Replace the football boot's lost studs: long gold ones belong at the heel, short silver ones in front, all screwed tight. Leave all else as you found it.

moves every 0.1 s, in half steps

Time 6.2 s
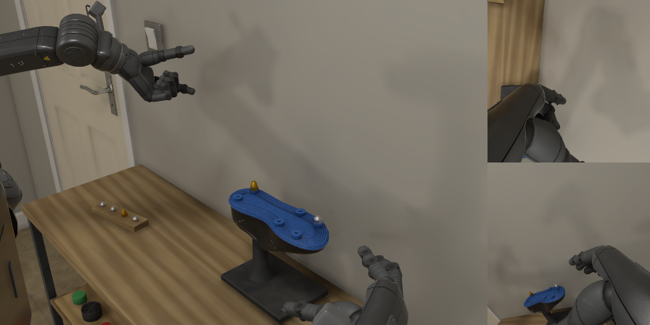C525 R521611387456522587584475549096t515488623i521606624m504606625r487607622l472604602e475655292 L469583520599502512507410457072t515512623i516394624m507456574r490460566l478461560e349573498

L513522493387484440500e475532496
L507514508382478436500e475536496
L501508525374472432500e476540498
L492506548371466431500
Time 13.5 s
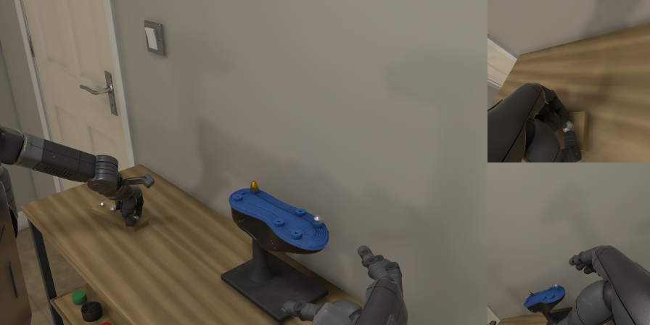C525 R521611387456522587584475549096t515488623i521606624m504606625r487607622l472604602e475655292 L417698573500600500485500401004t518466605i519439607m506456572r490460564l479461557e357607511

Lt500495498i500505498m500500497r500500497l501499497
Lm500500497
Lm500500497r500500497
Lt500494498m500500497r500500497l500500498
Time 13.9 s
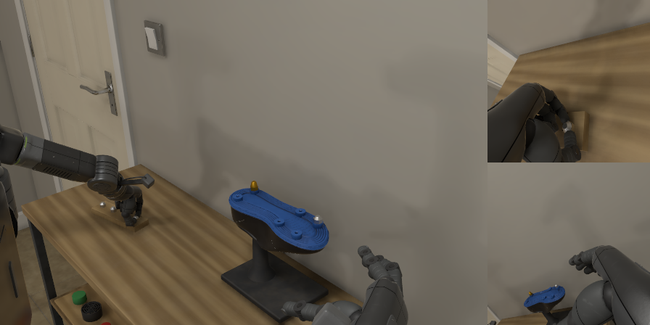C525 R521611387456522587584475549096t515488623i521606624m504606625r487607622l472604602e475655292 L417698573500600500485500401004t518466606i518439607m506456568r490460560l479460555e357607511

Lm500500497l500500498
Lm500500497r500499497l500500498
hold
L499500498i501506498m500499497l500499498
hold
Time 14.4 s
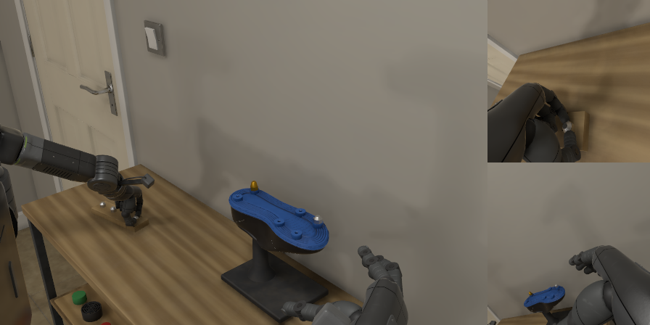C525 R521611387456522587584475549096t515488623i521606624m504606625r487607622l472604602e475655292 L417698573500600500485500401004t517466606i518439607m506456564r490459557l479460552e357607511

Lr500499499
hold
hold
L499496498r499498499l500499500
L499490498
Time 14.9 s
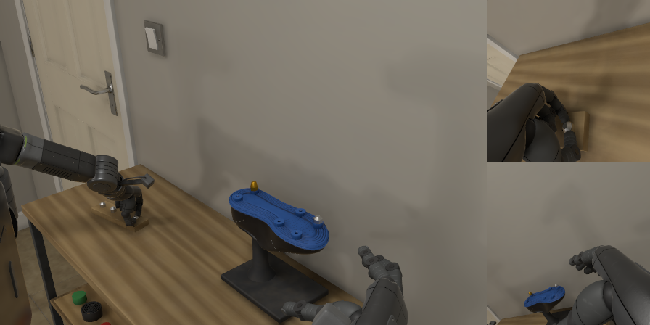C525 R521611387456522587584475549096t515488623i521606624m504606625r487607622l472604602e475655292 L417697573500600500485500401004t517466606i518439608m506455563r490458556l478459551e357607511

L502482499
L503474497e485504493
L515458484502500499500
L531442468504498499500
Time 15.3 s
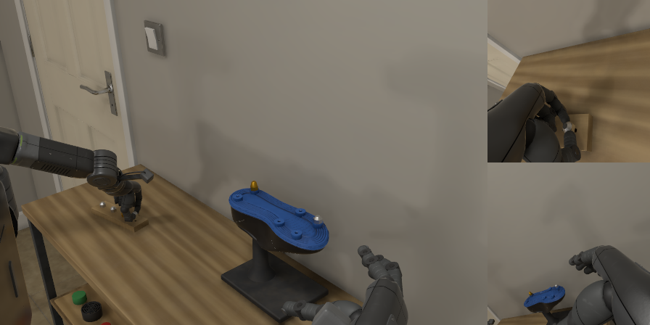C525 R521611387456522587584475549096t515488623i521606624m504606625r487607622l472604602e475655292 L418693572500600500485500401004t517466606i518439608m506455563r490457556l478458551e354607509

L546426452514496497500
L554418443521496494500
L558416437530494489500
L561418432535490485500e503510501
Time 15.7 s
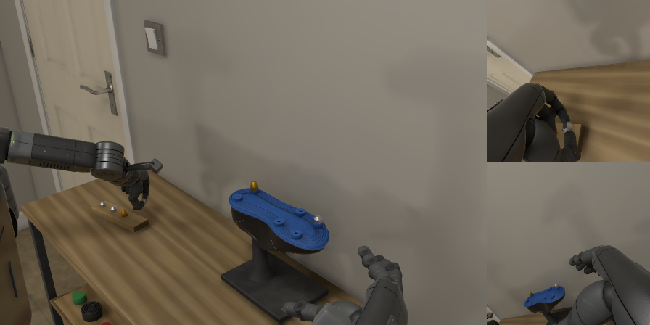C525 R521611387456522587584475549096t515488623i521606624m504606625r487607622l472604602e475655292 L427677562504599514488514402004t517466606i518439608m506455563r490457556l478458551e351607507

L564424430536490481500e513512508
L566428430533490480500
L567432427528492477500
L569434426524492477500
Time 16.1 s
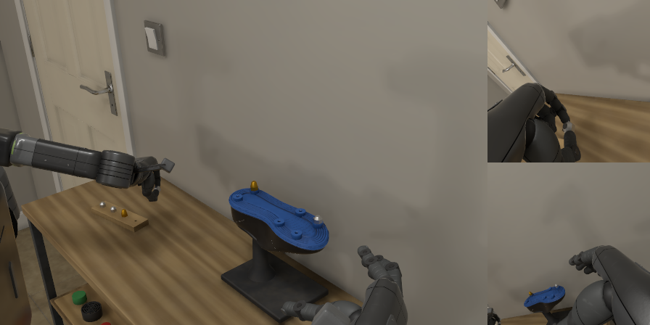C525 R521611387456522587584475549096t515488623i521606624m504606625r487607622l472604602e475655292 L440662549516592537498537407004t517466606i518440608m506455563r490457556l478458551e356609510

L573438425513492478500
L574440427501492480500
L576444426494494483500
L575448424491494486500
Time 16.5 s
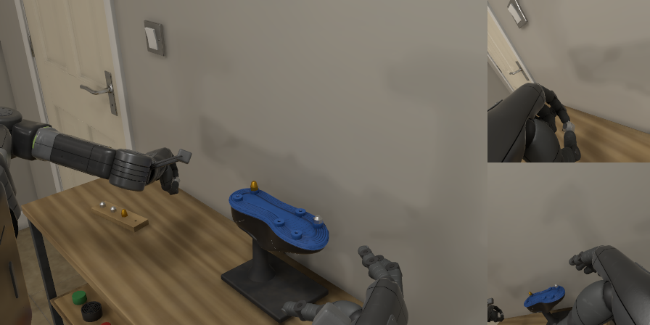C525 R521611387456522587584475549096t515488623i521606624m504606625r487607622l472604602e475655292 L455650535527587542509541409004t517466606i518440608m506455563r490457556l478458551e371607516

L577450424489494487500
L577452424486494486500e612472515
L577458424485494488500e613466508
L579462423482494492500e615460495
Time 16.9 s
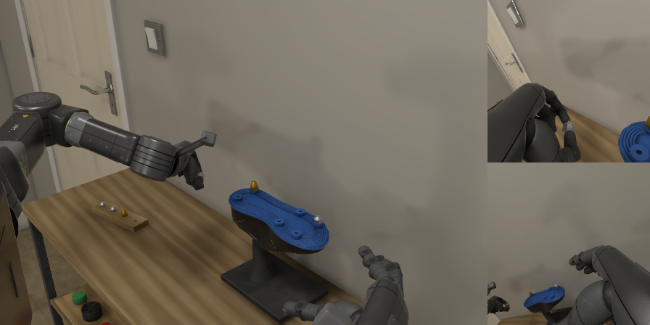C525 R521611387456522587584475549096t515488623i521606624m504606625r487607622l472604602e475655292 L471641519533587535517531407004t517466606i518439608m506455563r490457556l478458551e393602519

L581466422477494500500
L582468422471492508500
L584474421468492518500e621456465
L586480420468492524500e625452451
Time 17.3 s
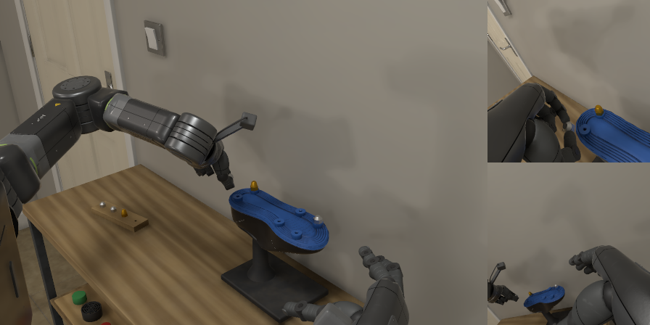C525 R521611387456522587584475549096t515488623i521606624m504606625r487607622l472604602e475655292 L488636503528594520521515403004t517466606i518440608m506455563r490457556l478458551e417594515

L588484420471492527500e621452440
L586494418475492530500e618450426
L582504422480492528500e606450417
L576512426485494522500e596452411
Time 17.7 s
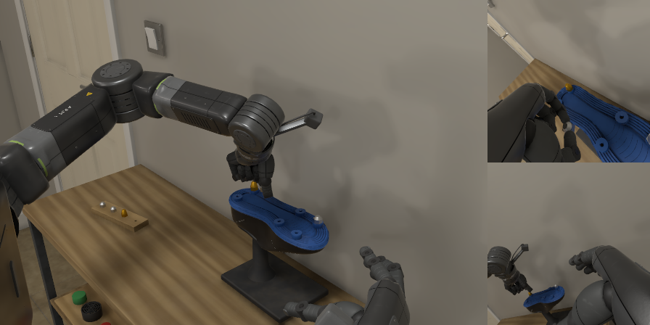C525 R521611387456522587584475549096t515488623i521606624m504606625r487607622l472604602e475655292 L504635487507600504525502403004t517466606i518439608m506455563r490457556l478458551e441584501

L563518437490496514500e578460415
L548520451496498508500e555470429
L533520467e536490453
L520516480
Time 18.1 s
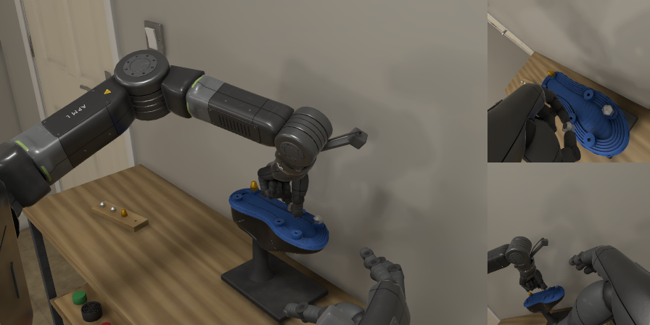C525 R521611387456522587584475549096t515488623i521606624m504606625r487607622l472604602e475655292 L515639476499600500527500404004t517466606i518439608m506455563r490457556l478458551e454578487

L507510491
hold
hold
hold
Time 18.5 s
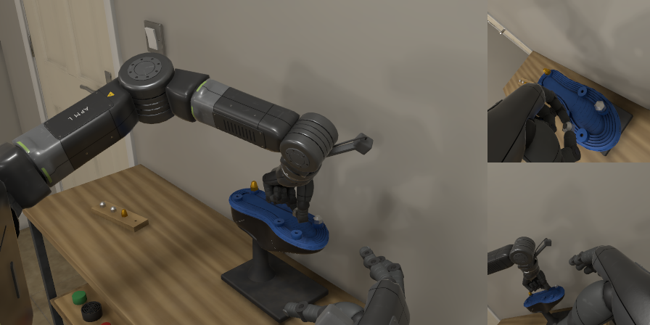C525 R521611387456522587584475549096t515488623i521606624m504606625r487607622l472604602e475655292 L517641475500600500527500404004t517466606i518439608m506455563r490457556l478458551e455579485

hold
hold
L496498501
hold
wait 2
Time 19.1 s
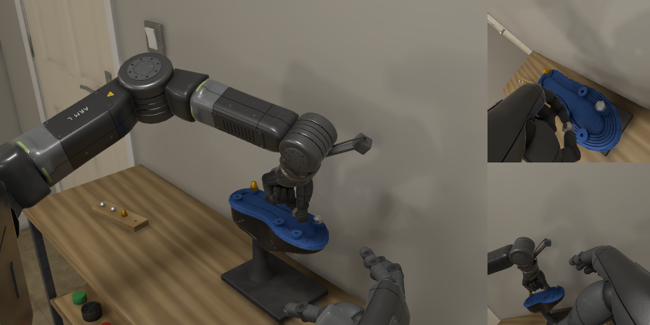C525 R521611387456522587584475549096t515488623i521606624m504606625r487607622l472604602e475655292 L516641475500600500527500404004t517466606i518439608m506455563r490457556l478458551e455579486

L496504501504500499500
L496512501508500499500
L496520499515500499500
L497522497517500500500
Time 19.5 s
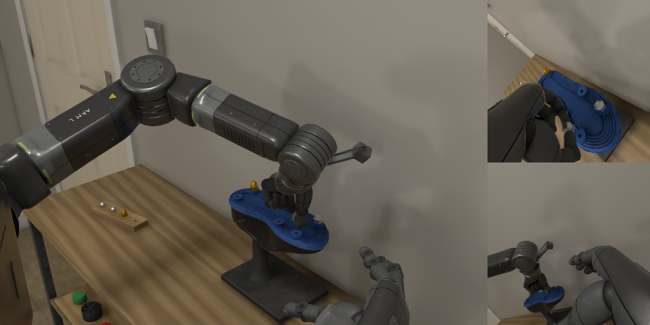C525 R521611387456522587584475549096t515488623i521606624m504606625r487607622l472604602e475655292 L516644475500600507527506404004t517466606i518439608m506455563r490457556l478458551e456580485

L496522495516500498500
L495520498513500500500
L496516499508500499500
L496510501
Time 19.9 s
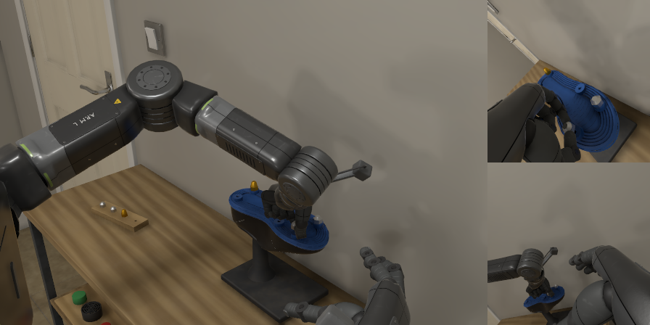C525 R521611387456522587584475549096t515488623i521606624m504606625r487607622l472604602e475655292 L516648475500599515527514405004t517466606i518439608m506455563r490457556l478458551e458581482

L498506501
L498506501
L498504501
L498504501t501495498i501506497
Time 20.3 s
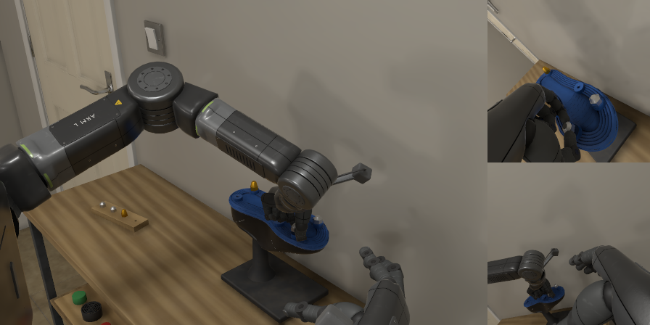C525 R521611387456522587584475549096t515488623i521606624m504606625r487607622l472604602e475655292 L516649475501599515527514405004t517466606i518439608m506455563r490457556l478458551e459582482

hold
hold
L496498501
L496492501498500501500
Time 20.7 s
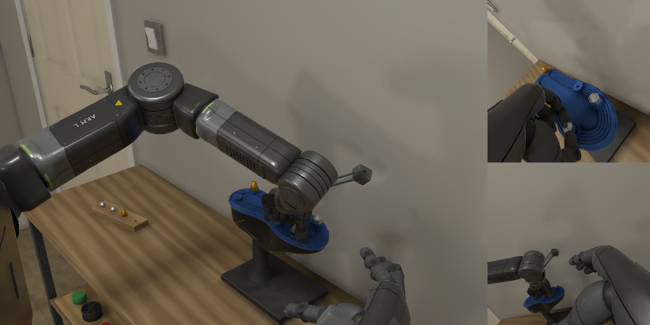C525 R521612387456522587584475549096t515488623i521606624m504606625r487607622l472604602e475655292 L516649475500599515527514405004t518467606i518440607m506455563r490457556l478458551e459582482

L499488503494500500500
L498490501490500501500
hold
L499496498496500499500
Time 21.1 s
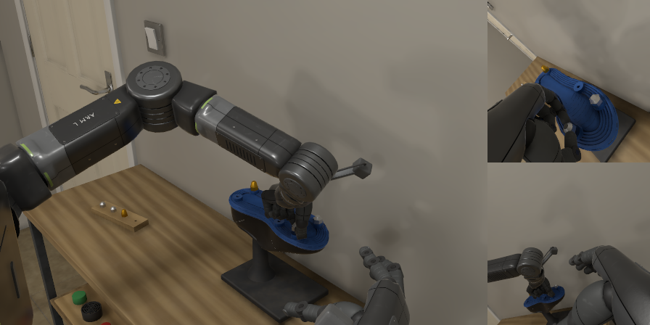C525 R521611387456522587584475549096t515488623i521606624m504606625r487607622l472604602e475655292 L516648475500599510527510404004t518467607i518441607m506455563r490457556l478458551e458582483

L499504498
L498506501
L498504501
L498504501
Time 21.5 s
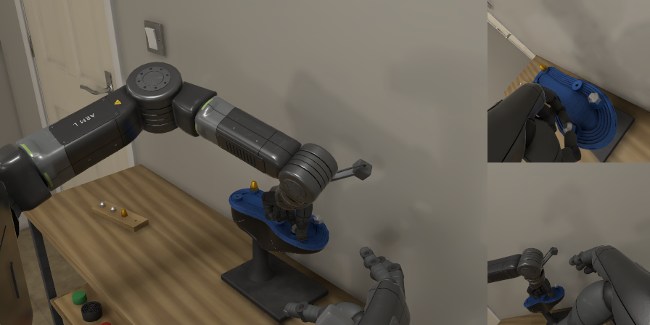C525 R521611387456522587584475549096t515488623i521606624m504606625r487607622l472604602e475655292 L516649475500600509527509404004t518466606i518440607m506455563r490457556l478458551e458583484

hold
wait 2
L497502499507500502500
L499502498513500502500e513494478
L499504498516500503500
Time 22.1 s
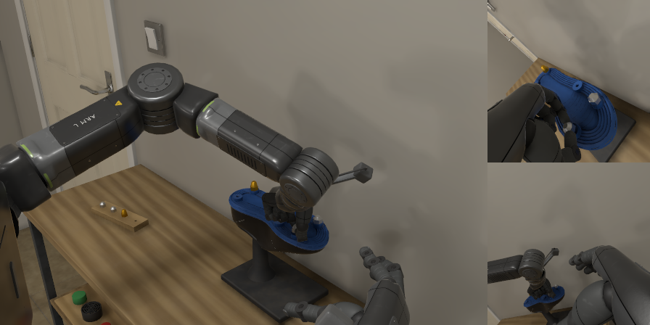C525 R521611387456522587584475549096t515488623i521606624m504606625r487607622l472604602e475655292 L516649475499599514527513405004t518466606i518440607m506455563r490457556l478458551e459582482

L499502498514500503500
L498504501
hold
hold
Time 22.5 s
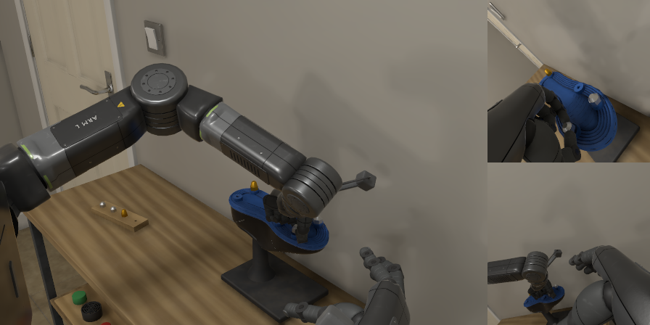C525 R521612387456522587584475549096t515488623i521606624m504606625r487607622l472604602e474655292 L516649475498598520527520406004t518466606i518440607m506455563r490457556l478458551e461582479

L498502501500516500500
L498502501500534500500
L497502503500558500500
L497502503500576500500
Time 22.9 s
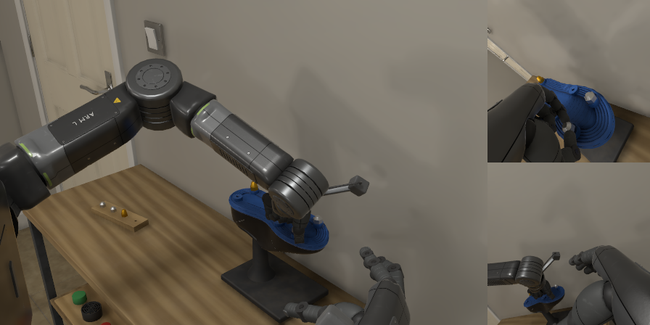C525 R521611387456522587584475549096t515488623i521606624m504606625r487607622l472604602e474655292 L516649475502598520507520402003t517466606i518440607m506455563r490457556l478458551e457580483

L497502503500586500500e442476557
L499502504500588500500
L499502503499588503500e424506574
L499502503499588503500
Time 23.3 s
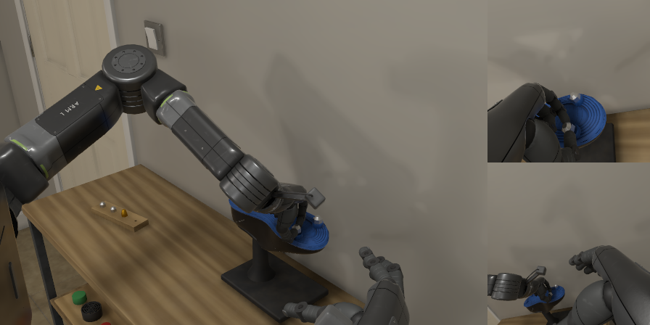C525 R521611387456522587584475549096t515488623i521606624m504606625r487607622l472604602e475655292 L517649475512598516451520415003t517466606i518440607m506455563r490457556l478458551e444577496

L501502502498590501500
L501502502500590500500e405546574
L501502502499588498500
L501500502500588500500
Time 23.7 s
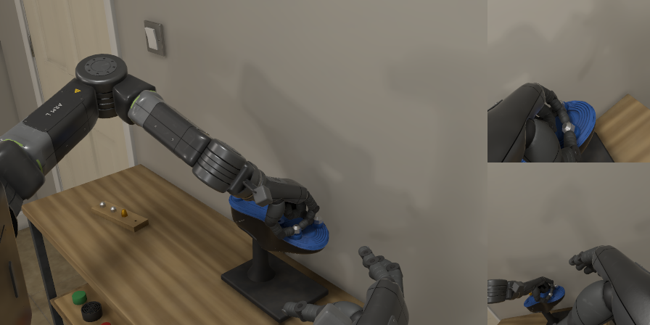C525 R521611387456522587584475549096t515488623i521606624m504606625r487607622l472604602e475655292 L517649475518598506411519458004t517466606i518440607m506455563r490457556l478458551e427585510

L501500502500582500500
L502500499498574501500e457500515
L502500499497566499500
L502498499499558498500
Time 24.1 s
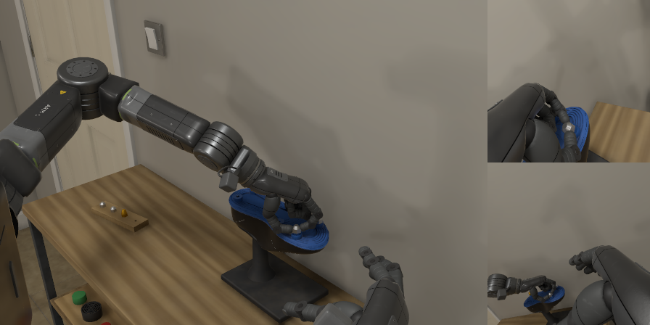C525 R521611387456522587584475549096t515488623i521606624m504606625r487607622l472604602e475655292 L517649475518598496402518508004t518466606i518440607m506455563r490457556l478458551e417586514

L502498499499550498500
L502498499499546498500e499538509
L502498499500548500500
L502498499500552500500
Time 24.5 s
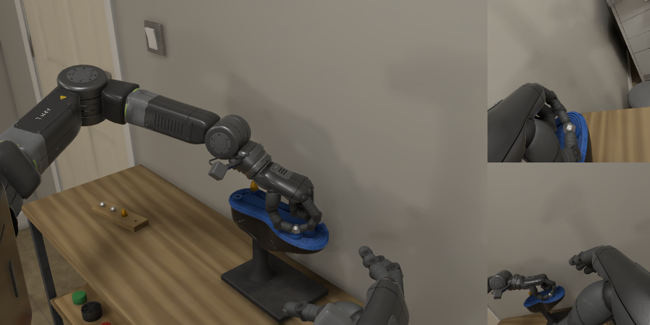C525 R521611387456522587584475549096t515488623i521606624m504606625r487607622l472604602e474655292 L518649475516598490410519540004t518467606i518441607m506455563r490457556l478458551e417591515

L501496497499540498500
hold
hold
hold
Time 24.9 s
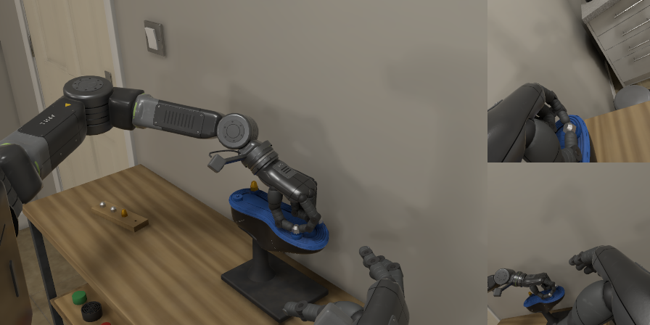C525 R521611387456522587584475549096t515488623i521606624m504606625r487607622l472604602e474655292 L518649475515598487419520555004t518467606i518441607m506455563r490457556l478458551e418595515

L499498498500498500500t500496498i500502499
L499498498501494502500t500499500i500501500
L499496498501486502500t500501500i500499500
L499494498501476502500t500502500i500499500
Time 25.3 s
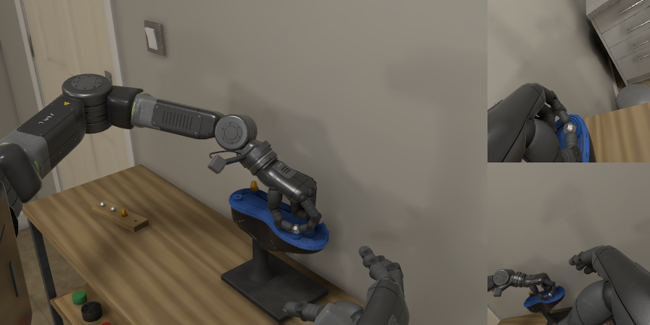C525 R521611387456522587584475549096t515488623i521606624m504606625r487607622l472604602e474655292 L518649475515598488415519549006t518468607i518440607m506455563r490457556l478458551e418594515

L497496499501462502500t500503501i500498500
L497496499503452503500t500503501i500497500e492466496
L497496497504448505500t500503500e501478496
L497496497503440508500t500501499i500497500m500501503r500502502l500501502e509498497
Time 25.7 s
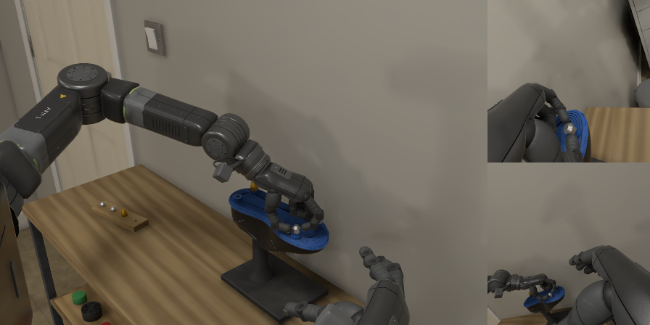C525 R521611387456522587584475549096t515488623i521606624m504606625r487607622l472604602e475655292 L517649475514599494403515520011t518472607i518437607m506455563r490457556l478458551e417589514

L497496499503434508500i499498500m500501506r500501504
L498496501502426506500r500502507l501502505
L499496498502418506500i499499501m500500506l501503504
L499496498501414508500m500500506r500500504l501502505
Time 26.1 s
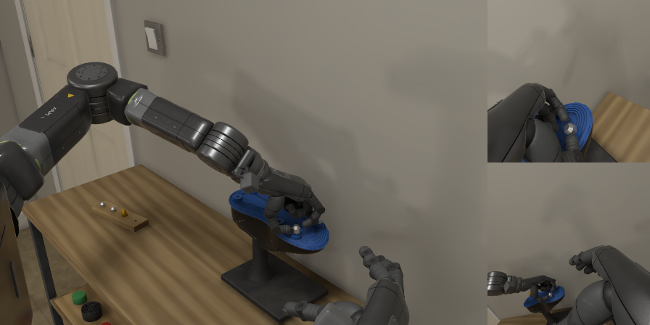C525 R521611387456522587584475549096t515488623i521606624m504606625r487607622l472604602e475655292 L517648475511599502405511469011t518471607i518435608m506456570r490459562l478461556e423588512

L497498497499412509500r500500502l501501504
L497500499497412510500t499500500r500500502e577478453
L497502499495414510500r500500502
L497500499494414508500r500500502
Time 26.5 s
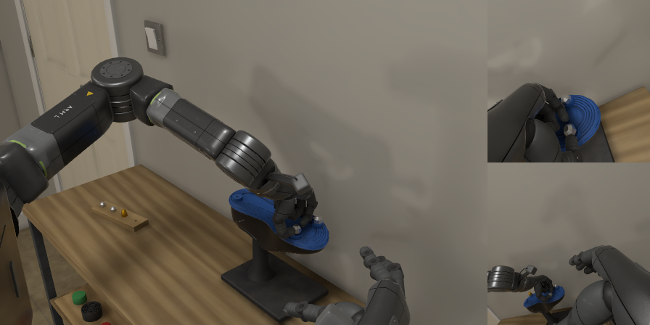C525 R521611387456522587584475549096t515488623i521606624m504606625r487607622l472604602e475655292 L517649475503600503439504421011t517471607i517435608m507456574r490459565l479461559e437584504

L495502498494412508500r500501501e570496445
L494502496494418506500e558488448
L495500498497432503500
L495498498499452503500
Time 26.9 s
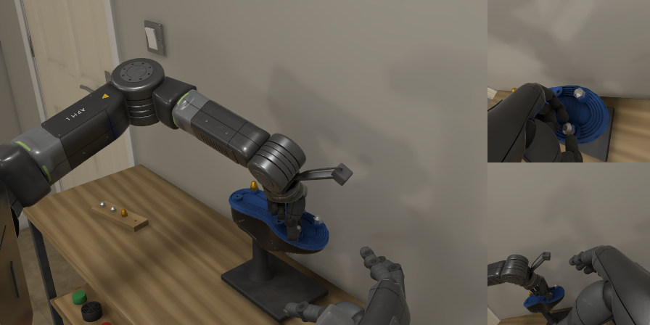C525 R521611387456522587584475549096t515488623i521606624m504606625r487607622l472604602e475655292 L516649475500600500486500401011t517471607i517435608m507456574r490460566l479461559e449583494

L497498499501476502500m500500501
L498498501500492500500
hold
hold
